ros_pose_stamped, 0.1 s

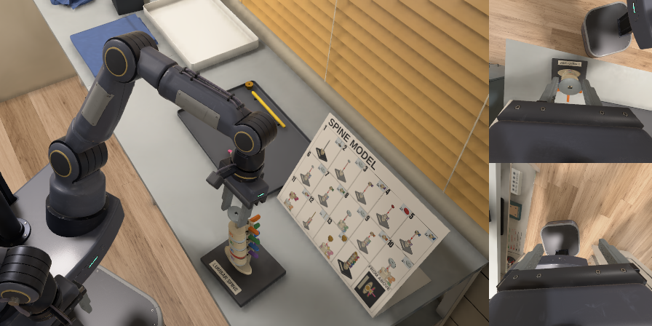R 370 -152 1042, 0 0 -100, 0 -100 0, 110. L 495 241 1045, -8 -23 -97, -94 33 0, 47. Base. Camera 866 -298 1981, -35 55 -76, 85 53 -1
right_pose: {position: {x: 0.3696, y: -0.1516, z: 1.0423}, orientation: {x: 1.000, y: 0.000, z: -0.001, w: 0.001}}
right_gripper: {position: 0.1100}
left_pose: {position: {x: 0.4945, y: 0.2409, z: 1.0452}, orientation: {x: 0.574, y: -0.810, z: 0.070, w: 0.100}}
left_gripper: {position: 0.0467}
base: {forward: 0.0000, left: 0.0000, turn_left: 0.000}

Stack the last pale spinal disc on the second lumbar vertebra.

right_pose: {position: {x: 0.3697, y: -0.1516, z: 1.0424}, orientation: {x: 1.000, y: 0.000, z: 0.000, w: 0.000}}
left_pose: {position: {x: 0.4942, y: 0.2414, z: 1.0354}, orientation: {x: 0.573, y: -0.810, z: 0.070, w: 0.100}}
left_gripper: {position: 0.0415}
